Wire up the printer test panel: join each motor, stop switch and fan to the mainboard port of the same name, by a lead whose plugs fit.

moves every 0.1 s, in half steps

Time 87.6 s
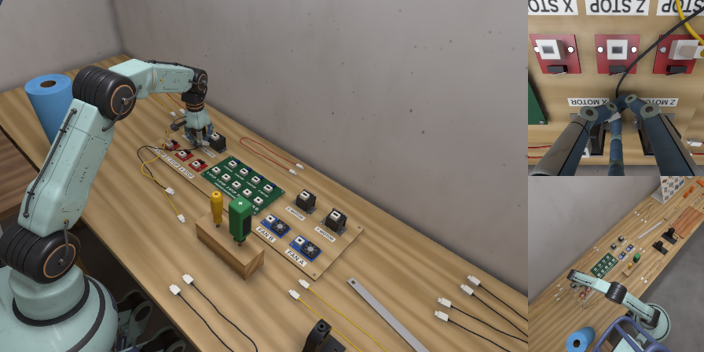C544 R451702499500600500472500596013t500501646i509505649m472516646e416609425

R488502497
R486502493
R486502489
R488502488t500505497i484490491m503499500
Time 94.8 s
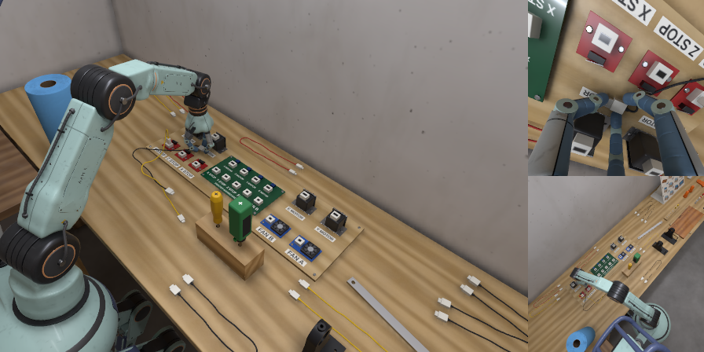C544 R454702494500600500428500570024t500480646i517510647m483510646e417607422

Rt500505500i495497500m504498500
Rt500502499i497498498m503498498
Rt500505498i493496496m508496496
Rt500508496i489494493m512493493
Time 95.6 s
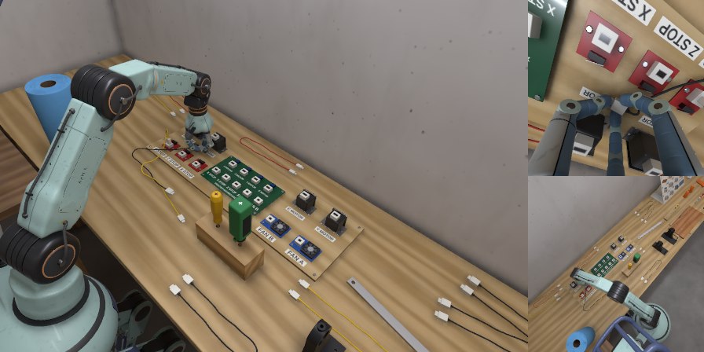C544 R454702494500600500428500570014t500486644i514506645m485507646e417607422

R500500500i489496495
Rt500502499
hold
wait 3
R500494500
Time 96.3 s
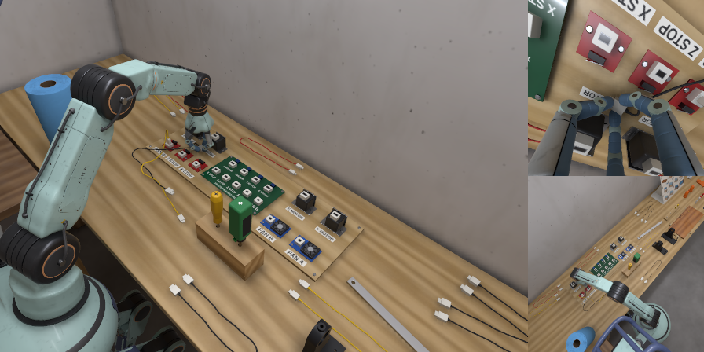C544 R454702494500600500428500570014t500487644i514505645m485507646e417607422

R500488500
R500482500
R500480500
R500486500
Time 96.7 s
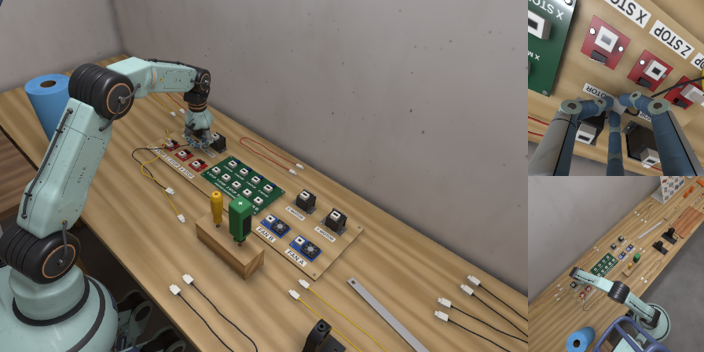C544 R454698494500600500428500570014t500487644i514505645m485507646e417606421

R500496500
Ri488497495
Rm512497495
R499496498
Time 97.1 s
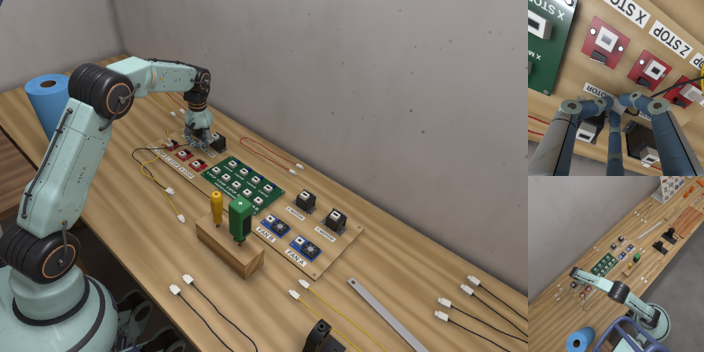C544 R454698494500600500428500570014t500487644i514505645m485507646e417606421

R501480493
R500462480
R501464449
R502480418498498501500
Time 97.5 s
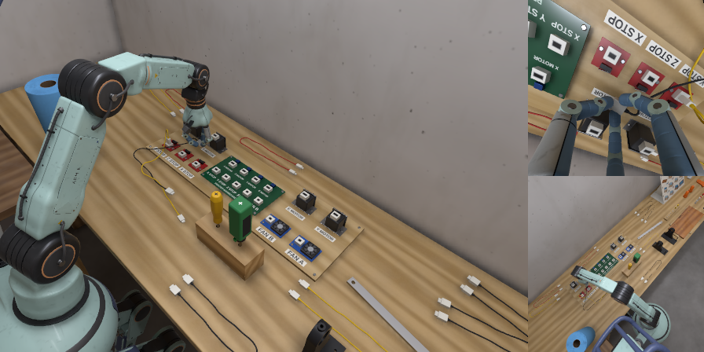C544 R455692486500600500428500569014t500487644i514505645m485507646e415601416

R500492401
R501500398500498500500
R501502398500498500500
R501502398
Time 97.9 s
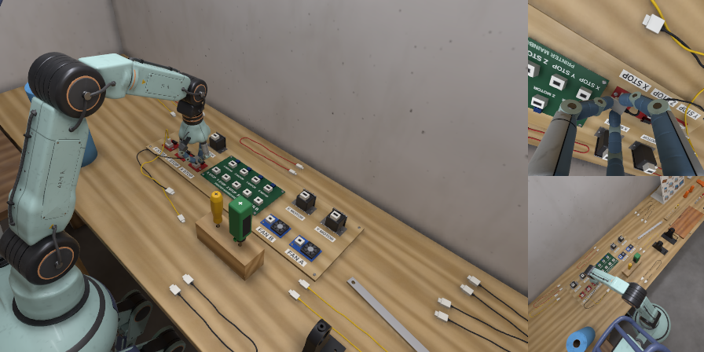C544 R455692464500600501427499568014t500487644i514505645m485507646e411591402

R499504399498498501500
R500504401
R502504400497498499500
R501508402
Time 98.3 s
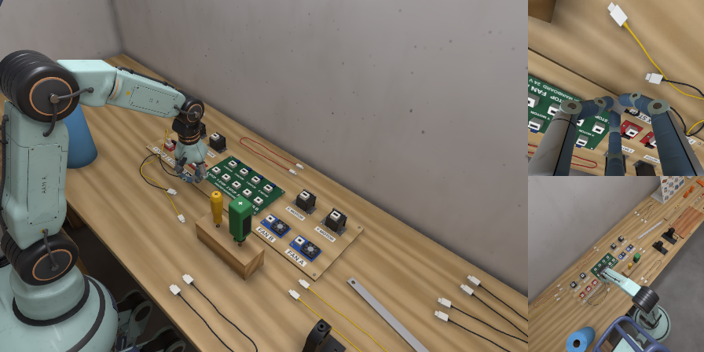C544 R455693442500600500426500567014t500487644i514505645m485507646e405585390

R500528410498498501500
R500546425498498501500i488498494m512497494
R502550457
R501544484
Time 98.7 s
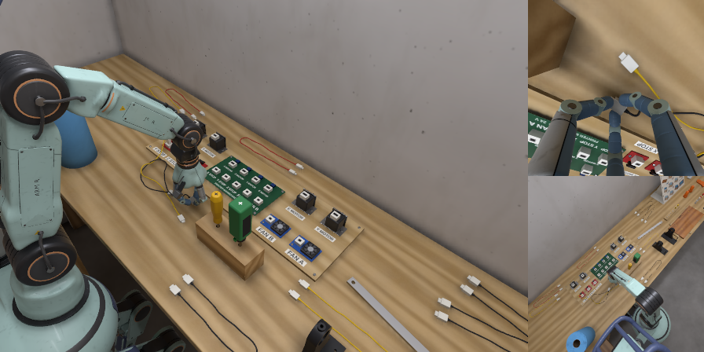C544 R456702429500600500426500567013t500487643i514506645m485507646e403584386

R499526498
R498508501
hold
hold
hold
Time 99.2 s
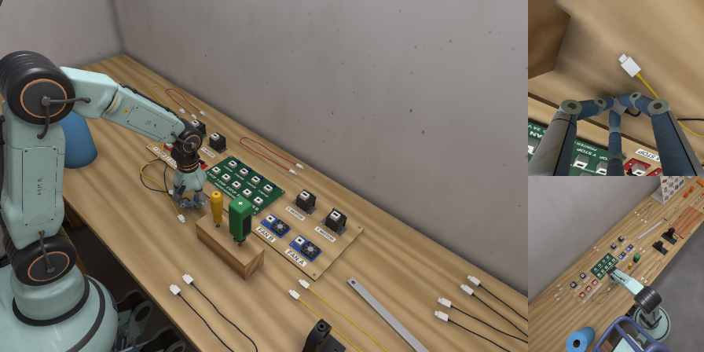C544 R455704429500600500426500567013t500487643i514506645m484507646e405584387

R501502502
R500506500
R500508500
R500500500t500501500
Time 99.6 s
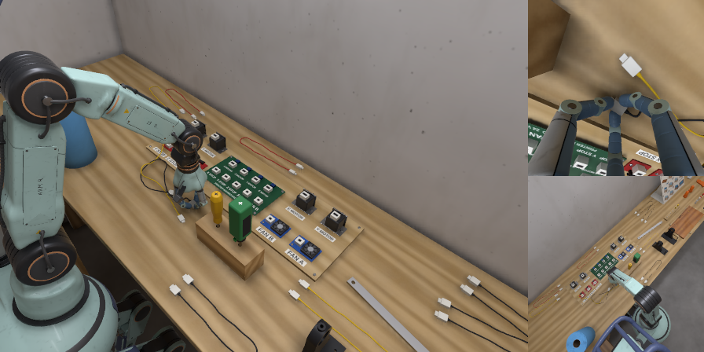C544 R455704429500600500425500567013t500488643i514506645m484507646e405584387

hold
hold
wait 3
Ri490498496m510498496
R500500500i496499499m504499499
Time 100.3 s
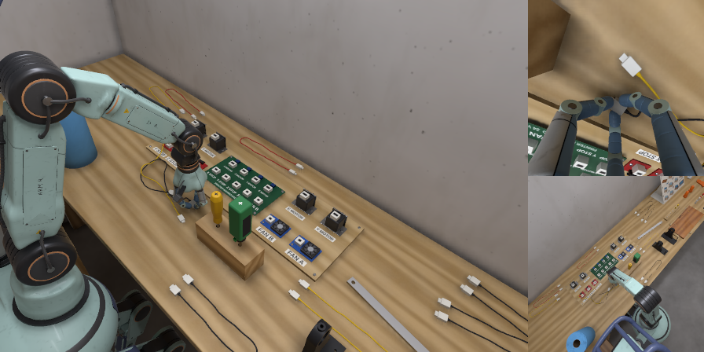C544 R455704429500600500426500567013t500488644i514506645m484507646e405584387

Rt500499500i501500500m499500500
Rt500497500i502501500m498501500
Rt500495500i503502499m497502499
hold
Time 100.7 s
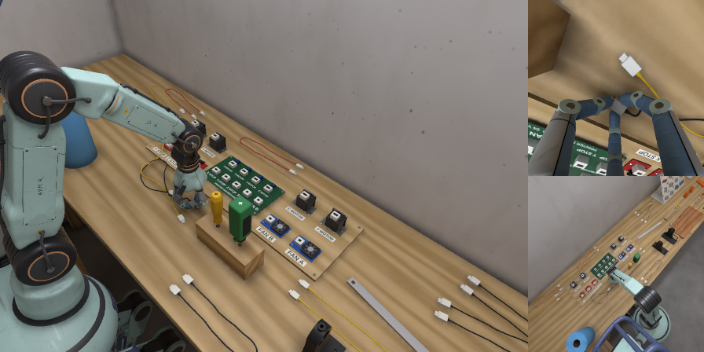C544 R455704429500600500426500567018t500485643i516507645m482508646e405584387

hold
Rt500497501i502502501m499502500
Rt500496502i502503502m499502501
Rt500495503i503503502
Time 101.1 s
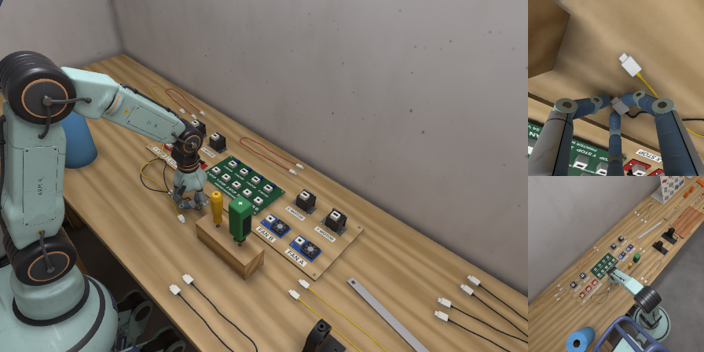C544 R455704429500600500426500567024t500481644i518509645m480510646e405584387

Rt500496502m499502501
hold
R500498500i501501500
R500492500
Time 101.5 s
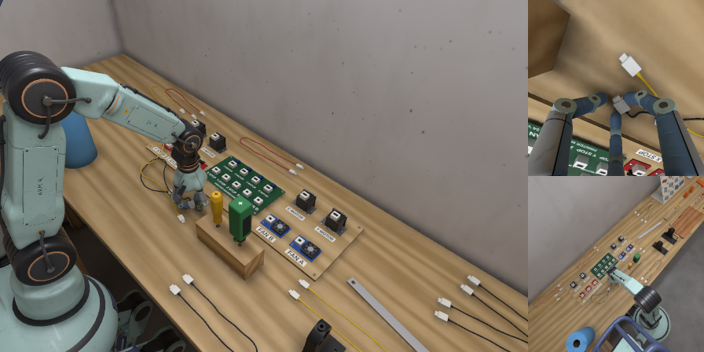C544 R455704429500600500426500567030t500477646i520511646m480511646e405584387

R500484500
R500476500
R500474500
R500482500
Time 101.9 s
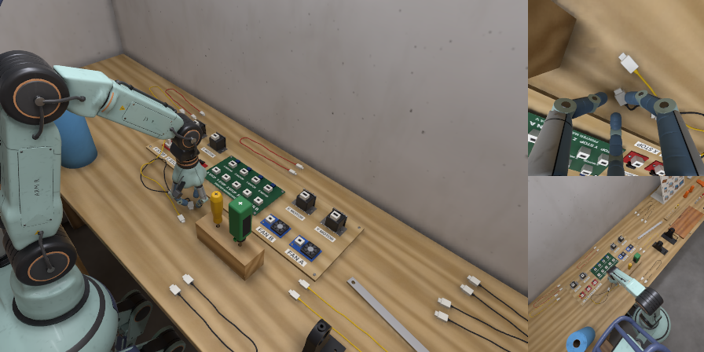C544 R455700429500600500426500567030t500477646i520511646m480512646e403583385

hold
hold
R500500500
hold
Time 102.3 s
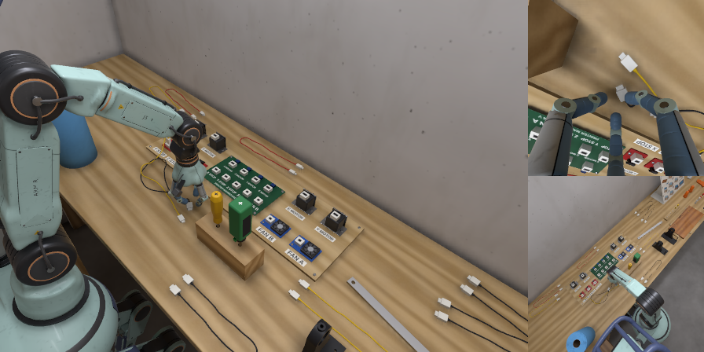C544 R456699429500600500426500567030t500477646i520511646m480512646e402583385

hold
hold
hold
hold
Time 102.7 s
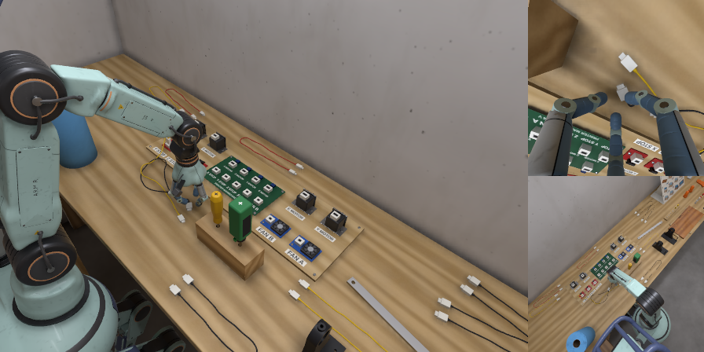C544 R455699429500600500426500567030t500477646i520511646m480512646e402583385

R500484500497502499500i499500500m501500500
R499472503494506501500
R498470505485514500500
R496476511476520500500
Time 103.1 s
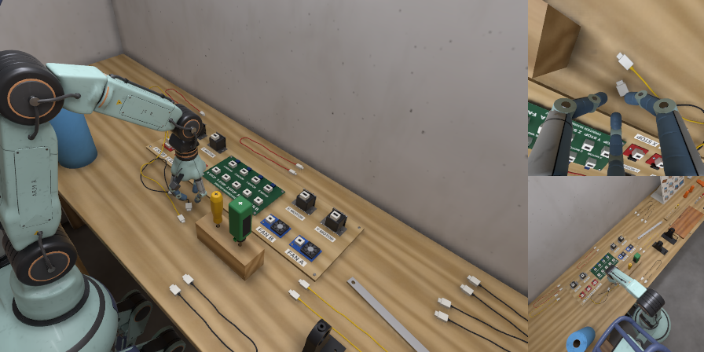C544 R455694430500600494429504570029t500477646i520511646m480512646e402583385

R493482514471522500500
R492488517471522496500
R491490519471520494500
R490494520472518491500
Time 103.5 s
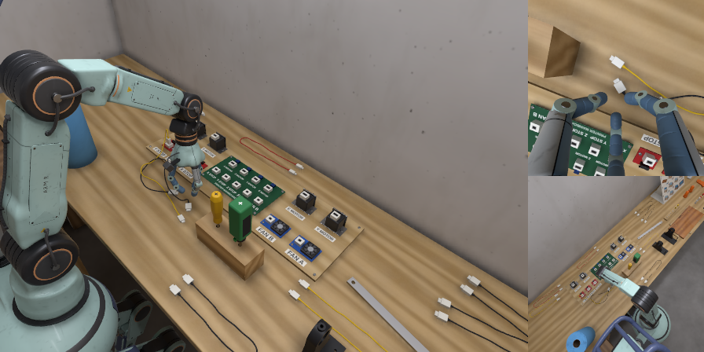C544 R454691432500596473442522578029t500477646i520511646m480511646e406586392

R490498520470516487500
R490500520471516485500
R491504519472514482500
R492508517472514482500
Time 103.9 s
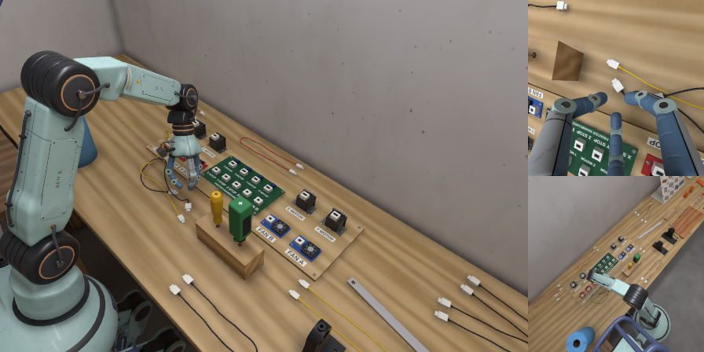C544 R452690436506588452455545577029t500477646i520511646m480511646e409591402

R492512512472514482500
R493516508473512480500
R494518505475510479500
R497516503475510479500
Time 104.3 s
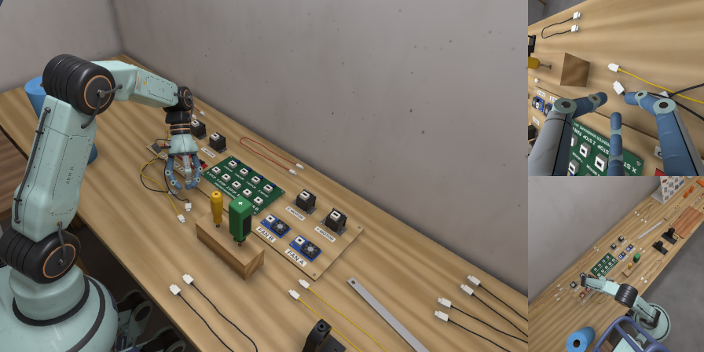C544 R450693438513575435470566569029t500477646i520511646m480511646e411597413

R498516501474510477500
R500520500476510478500
R500528496485506487500
R500534491493502494500
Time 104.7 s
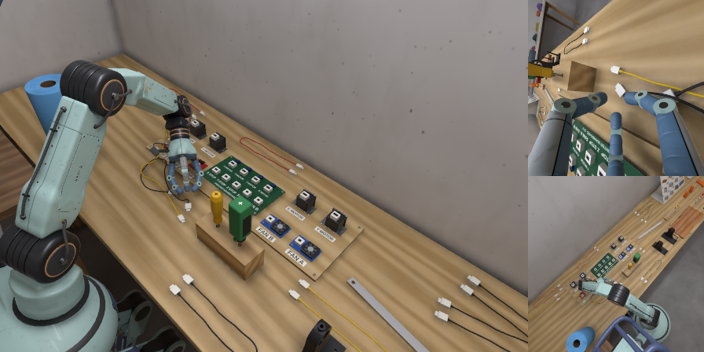C544 R450697437519561423485579559029t500477646i520511646m480512646e413605422

R501524493
R501510497
R500504500
hold
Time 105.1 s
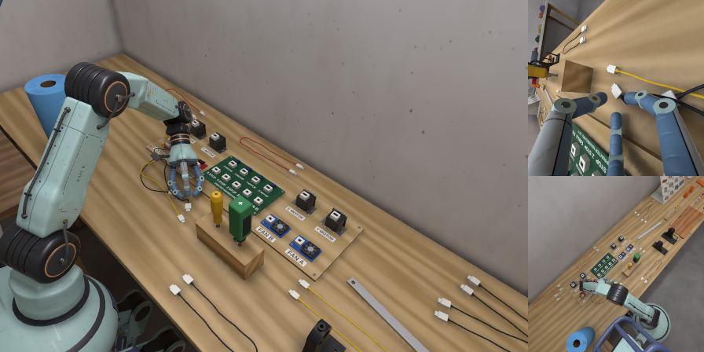C544 R451700436519560422486580558029t500477646i520511646m480512646e414606423

hold
hold
R501500497
R501502493500502500500
R501504488500504500500
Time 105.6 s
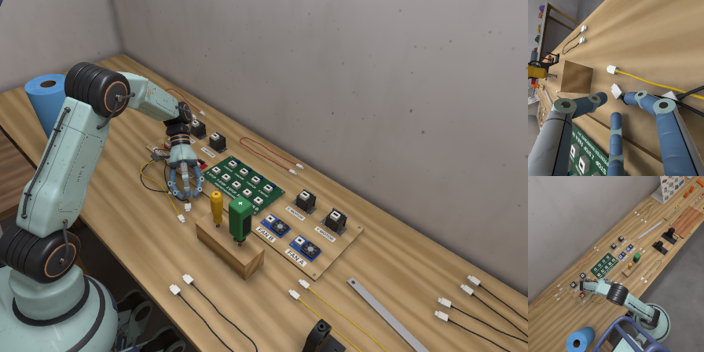C544 R451701436519560422486580559029t500477646i520511646m480512646e414606423

R501504488500504500500
R502502490500504500500
R502502490500504500500
R501504488500504500500
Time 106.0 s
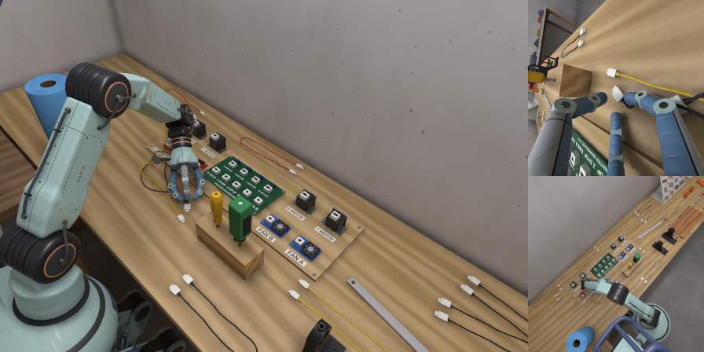C544 R451701433516560422488580559029t500477646i520511646m480512646e415606422

R501504488500504500500
R501502488500504500500
R501502488500504500500
R502504490500504500500
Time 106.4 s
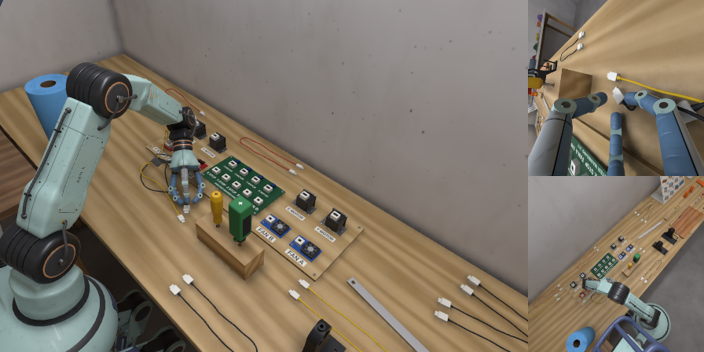C544 R451702431514560421489580559029t500477646i520511646m480512646e416605421

R502504490500504500500
R502504490500504500500
R501504493
R501506497
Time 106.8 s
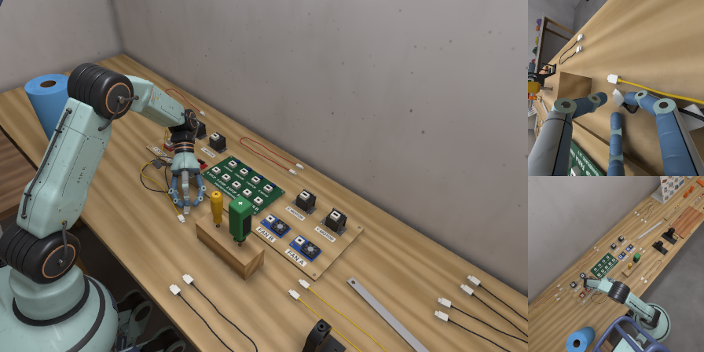C544 R452703429512560421491580560029t500477646i520511646m480511646e417605421

R500508500
R500500500
Ri501503501m499502501
Rm499502501
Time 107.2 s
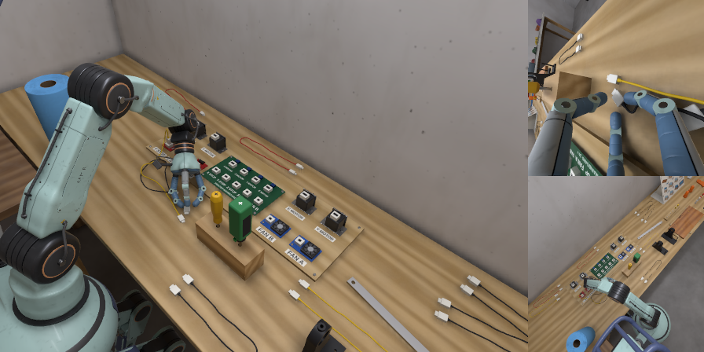C544 R452703429512560421491580560029t500477646i519511646m481511646e417605421

hold
R500500500
hold
Rt500504500i496498500m504498500
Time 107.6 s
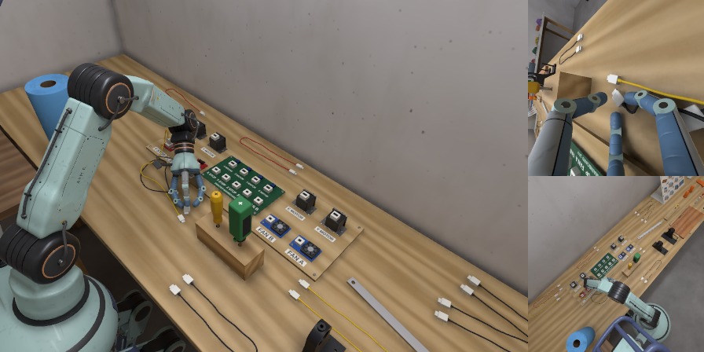C544 R452703429512560421491580560029t500477646i520511646m480511647e417605421

R500502500
R500504500t500504500i496498500m505498500
R500504500t500505500i496498500m505497500
R500504500i496498500m504498500
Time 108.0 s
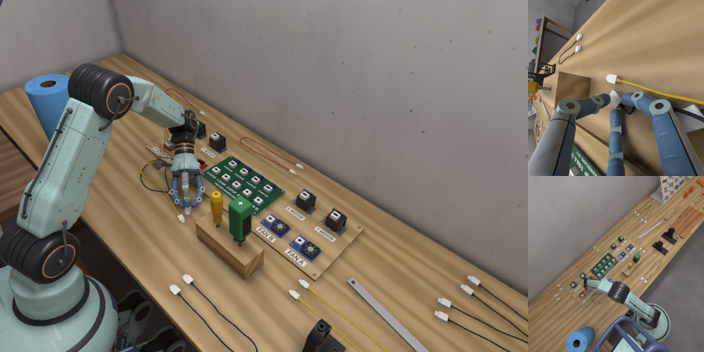C544 R452703429512560421491580560018t500483646i515508647m486508647e417606421

R500504500t500504500i496498500m505498500
R499504498t500505500i495498500m505498500
R499504498i495498500m505498500
R500506500t500505500i495499500m505498500
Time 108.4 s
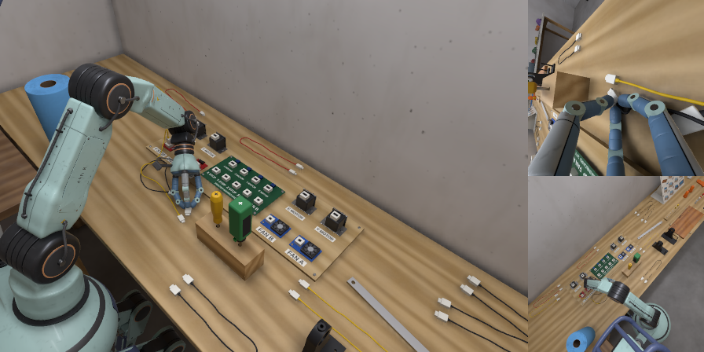C544 R451704429512560421491580560007t500488646i511505647m490505647e417606421

Rt500505500i499501500m500501500
R502506499t500505500
Rt500505500
R502506499t500505500
